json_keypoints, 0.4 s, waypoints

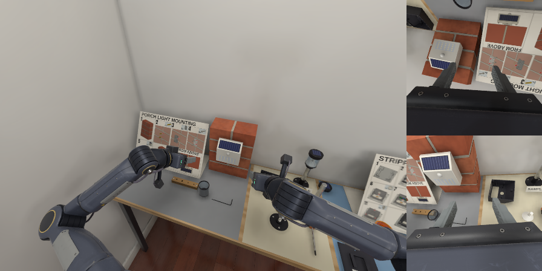R 524 -36 251, 78 23 -58, 19 -97 -13, 70. L 525 274 250, 78 -23 -58, 18 97 -14, 70. Base. Camera 55 30 747, 76 27 -59, 33 -94 0
{"right": {"points": [430.7, -63.0, 321.5, 515.9, 7.8, 257.1, 532.7, -79.4, 245.7]}, "left": {"points": [431.0, 301.0, 319.1, 532.9, 317.6, 243.2, 517.0, 230.0, 255.9]}, "base": [0.0, 0.0, 0.000]}

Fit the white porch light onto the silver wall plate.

{"done": true}
